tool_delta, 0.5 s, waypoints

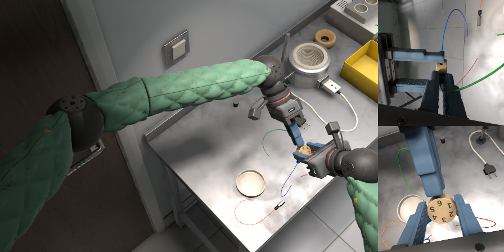R 254 1000 535, -40 70 59, 82 0 57, 39. L 236 983 559, 41 70 -58, -24 70 67, 7. Camera 1190, -5 85 53, 100 6 0

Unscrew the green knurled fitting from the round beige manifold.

R500500501500500500491 L500500500500501501515
